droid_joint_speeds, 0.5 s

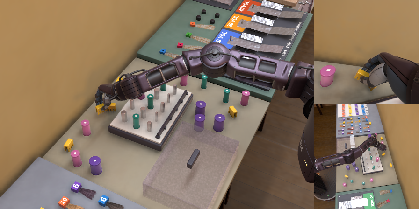R joints 95 24 -117 48 60 -57 102, 731 -265 61, 31 3 -95, 56 -81 16, 11, tips 13 27 104, 20 50 105, 5 51 105, -9 34 53, -17 33 47. Torso joints 549. Base. Camera 492 725 1049, 4 -71 -70, -100 -4 -1

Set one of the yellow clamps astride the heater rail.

[0.55, 0.84, -0.12, 1.47, -0.26, -0.11, 0.19, 1.00, 0.000, 0.000, 0.000, 0.000, 0.000, 0.000, 0.000, 0.000, 0.000, 0.000, 0.000, -0.005, -0.002, -0.001, -0.006, 0.000, 0.000, 0.000, 0.000]
